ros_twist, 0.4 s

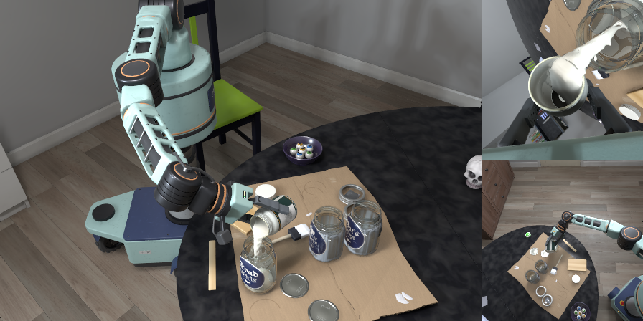R 336 -736 175, 84 10 -53, -54 26 -80, 62. Camera 279 -1397 861, -1 78 -62, 100 -2 -5

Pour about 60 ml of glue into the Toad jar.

twist: {linear: {x: 0.000, y: 0.000, z: 0.000}, angular: {x: 0.00, y: 0.00, z: 0.00}}
gripper: {position: 0.058}
